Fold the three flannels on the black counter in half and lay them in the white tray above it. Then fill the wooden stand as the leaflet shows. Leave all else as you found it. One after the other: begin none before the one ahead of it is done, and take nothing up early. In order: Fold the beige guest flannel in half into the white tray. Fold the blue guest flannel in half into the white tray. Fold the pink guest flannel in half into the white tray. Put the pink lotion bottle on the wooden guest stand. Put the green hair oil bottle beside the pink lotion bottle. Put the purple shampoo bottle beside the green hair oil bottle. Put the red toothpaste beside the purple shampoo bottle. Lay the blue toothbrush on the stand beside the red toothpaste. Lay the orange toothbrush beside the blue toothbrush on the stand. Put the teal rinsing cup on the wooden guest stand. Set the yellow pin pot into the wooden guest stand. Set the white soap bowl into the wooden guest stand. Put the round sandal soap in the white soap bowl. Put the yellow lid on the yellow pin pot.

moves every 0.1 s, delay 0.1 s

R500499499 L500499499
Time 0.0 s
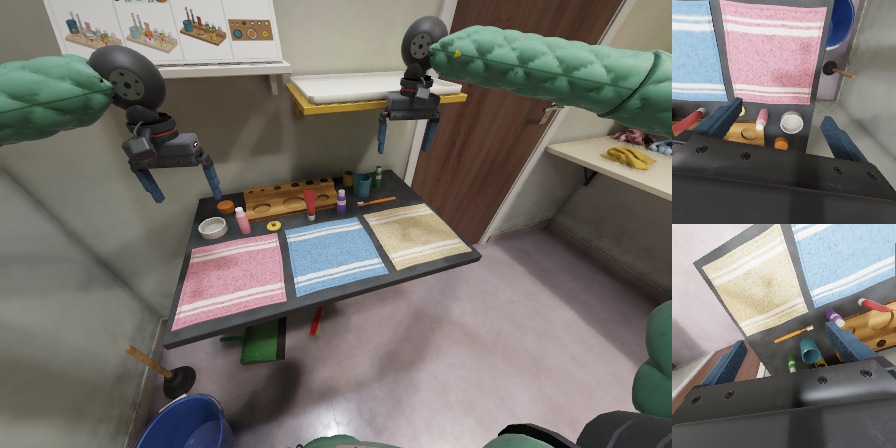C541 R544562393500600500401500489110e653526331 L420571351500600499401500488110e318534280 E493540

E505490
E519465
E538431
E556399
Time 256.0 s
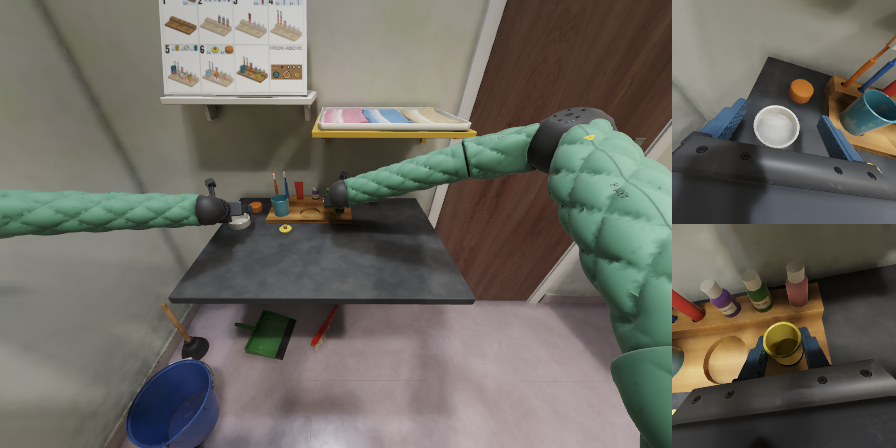C535 R501617448493562578600500509043e607529353 L406611430493550586600500509099e325540299 E500534

R501502499
R501504498
R501505498
R501505499
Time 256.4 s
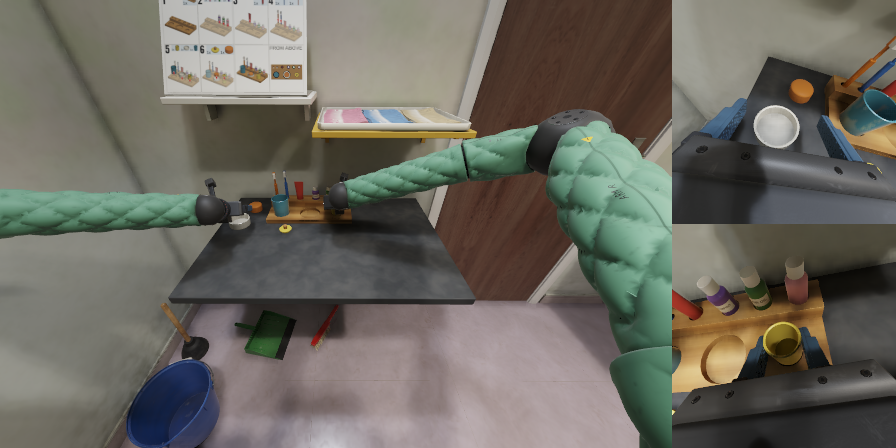C535 R501619448493562578600500509043e607530353 L406611430493550586600500509099e325540299 E500534

R501504499
R500503499
R500502499
R501501499
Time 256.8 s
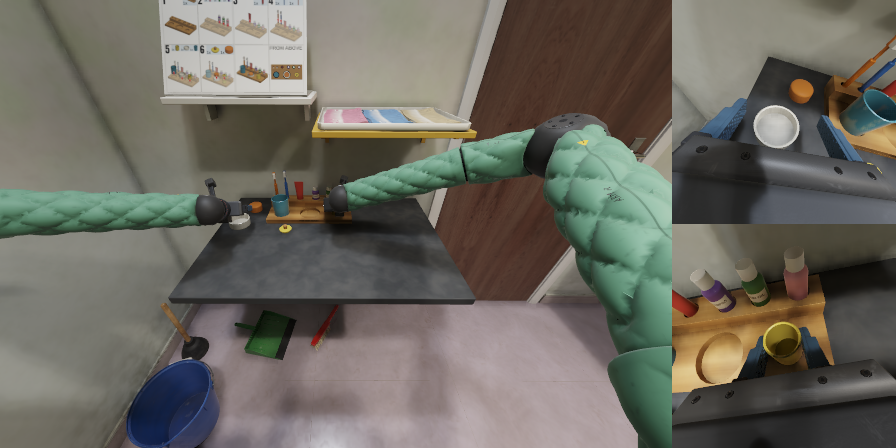C535 R501621448493562578600500509043e607531353 L406611430493550586600500509099e325540299 E500534

hold
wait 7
R501499499500500500517
hold
hold
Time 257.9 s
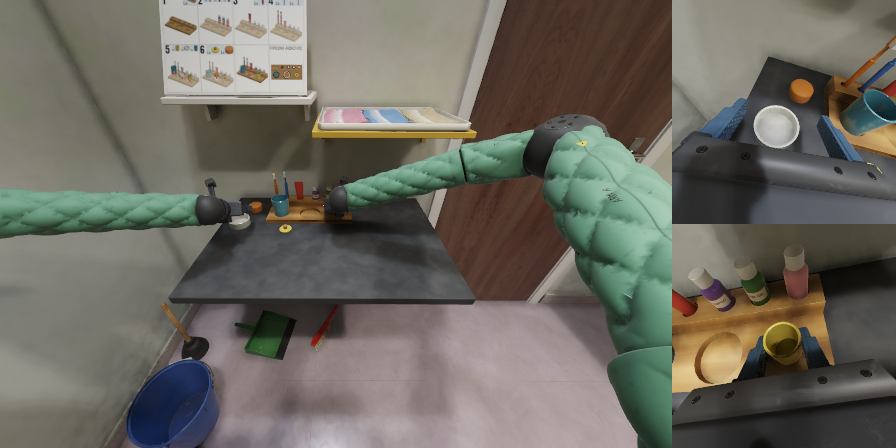C535 R501621448493562578600500509043e607532353 L406611430493550586600500509099e325540299 E500534

R501498499
hold
hold
hold
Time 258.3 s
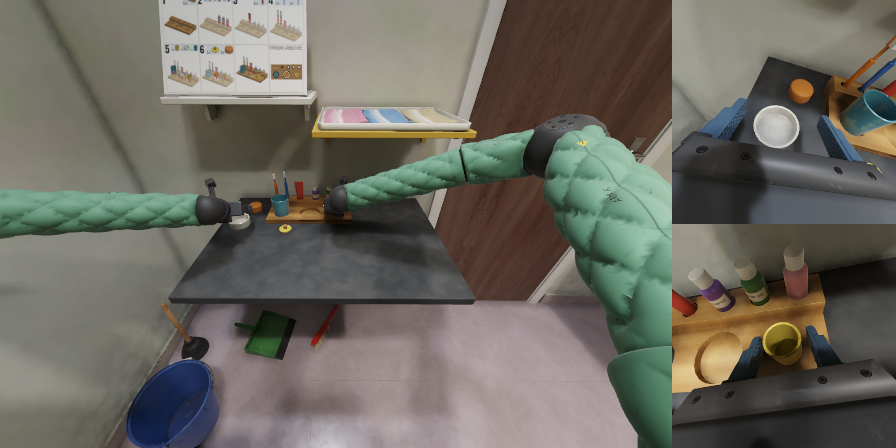C535 R501621448493562578600500509060e607532353 L406611430493550586600500509099e325540299 E500534

hold
R501498498
R501496497
R501493494
R502489490
R502486487
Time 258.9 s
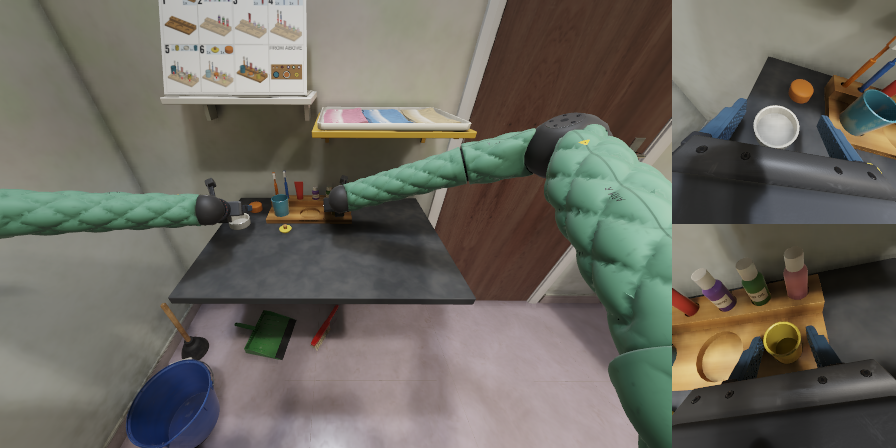C535 R501620447493562578600500509060e608531353 L406611430493550586600500509099e325540299 E500534

R502484487
R505484487500499500496e503491497
R509486486501498500500
R514488487502496500492
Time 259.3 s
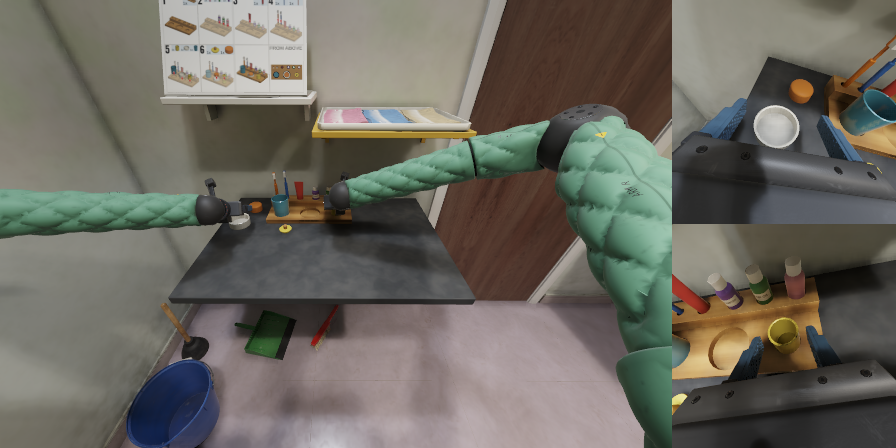C535 R502615442492562578600500510060e611527351 L406611430493550586600500509099e325540299 E500534

R520491487502494501500
R525492488502493501500
R527494488502493500500
R523495489502493500500
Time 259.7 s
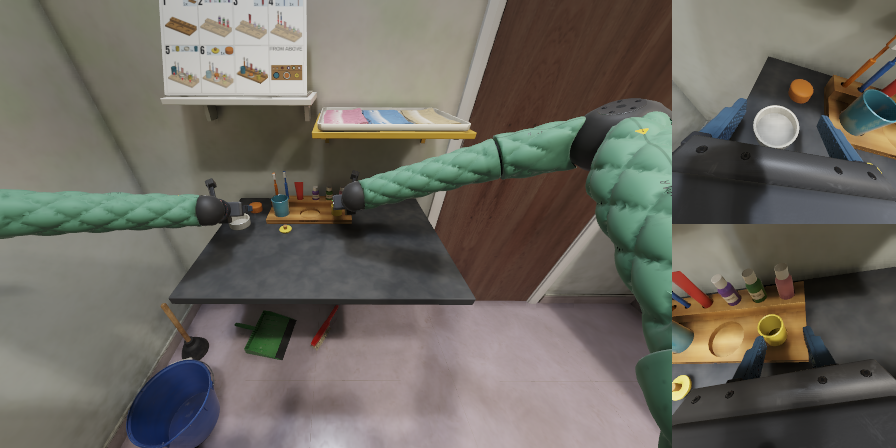C535 R509611437486559579598500517052e622525345 L406611430493550586600500509099e325540299 E500534

R516496492502495501500
R510497495501497501497
R504498498500499500497
hold
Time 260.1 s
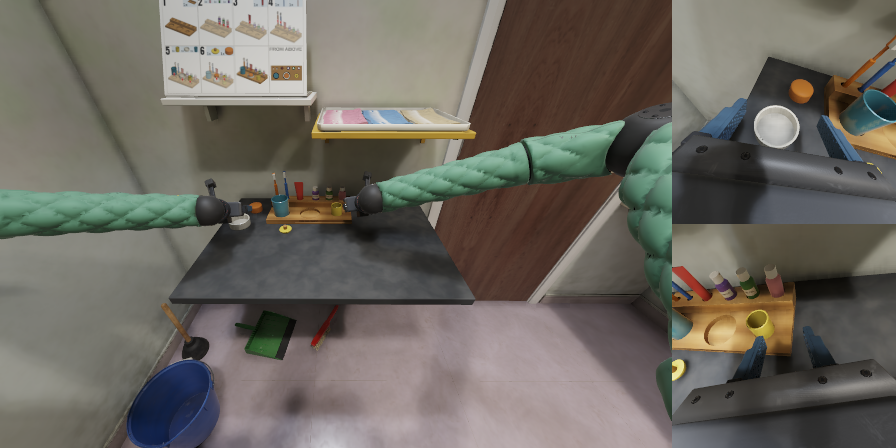C535 R516610434480557579597500525052e631526340 L406611430493550586600500509099e325540299 E500534

hold
hold
hold
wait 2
R501499499 L501500499498500500500
